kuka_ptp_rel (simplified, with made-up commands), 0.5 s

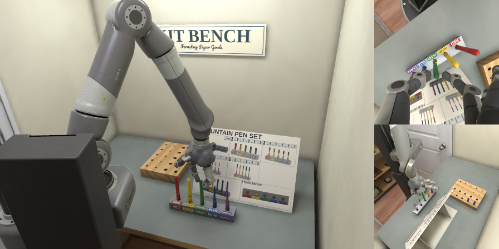R joints 37 27 -17 131 21 29 -124, 316 -303 156, 6 4 -100, 78 62 7, 25, tips 0 -25 176, 30 124 157, 0 23 178, -30 124 157. Torso joints 884. Base. Camera -603 -365 875, 89 10 -45, 8 -100 -6

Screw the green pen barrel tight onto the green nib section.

PTP_REL {A1 0.07, A2 0.22, A3 0.09, A4 0.01, A5 0.37, A6 -0.26, A7 0.25}
GRIP(0.0)
SET_thumb({thumb_x 0.0, thumb_y 7.6, thumb_z 0.0})
SET_middle({middle_x 0.0, middle_y -6.9, middle_z 0.1})
